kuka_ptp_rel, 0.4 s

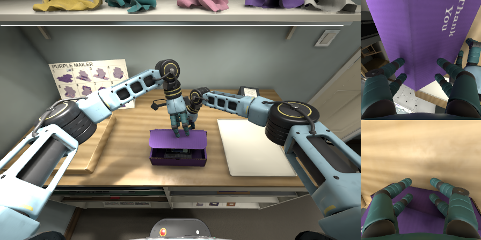R joints 82 14 -103 59 -74 59 -48, 566 -8 62, 1 34 -94, -3 -94 -34, 34, tips 18 -25 131, 19 26 131, -19 26 131, -19 -25 131. L joints 79 15 -73 76 -80 98 63, 449 -8 200, -34 -23 -91, 94 -2 -35, 61, tips 19 38 131, 19 -39 131, -19 -38 131, -19 38 131. Torso joints 753. Base. Head 0 49. Camera 133 0 610, 66 0 -75, 0 -100 0

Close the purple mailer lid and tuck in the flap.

R: PTP_REL {A1 0.22, A2 0.57, A3 -0.22, A4 1.39, A5 -0.30, A6 -0.33, A7 0.85}
L: PTP_REL {A1 -0.83, A2 1.71, A3 -0.01, A4 4.17, A5 0.08, A6 -0.72, A7 2.22}
L: GRIP(58.7)
L: SET_index({index_x 0.0, index_y 1.7, index_z -0.1})
